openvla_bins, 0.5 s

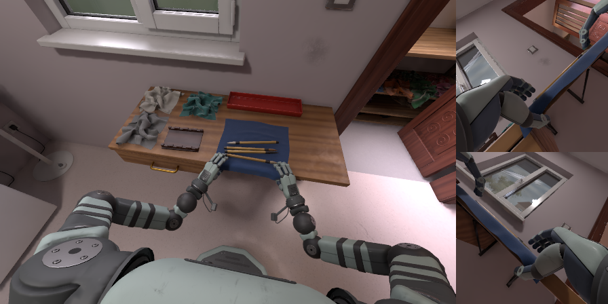R 191 80 691, -23 -43 87, -11 -88 -46, 51, tips 12 7 105, 18 71 106, 3 72 105, -11 72 102. L -19 50 706, 50 -31 81, -28 83 49, 52, tips 13 -7 105, 18 -71 105, 3 -71 105, -11 -72 102. Base. Head 10 55. Camera 1408, 0 -57 -82

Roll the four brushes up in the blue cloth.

126 128 115 128 128 128 163 128 128 128 128 128 128 128 128 128 128 128 128 128 125 120 128 128 128 163 128 128 128 128 128 128 128 128 128 128 128 128 128 128 128 128 128
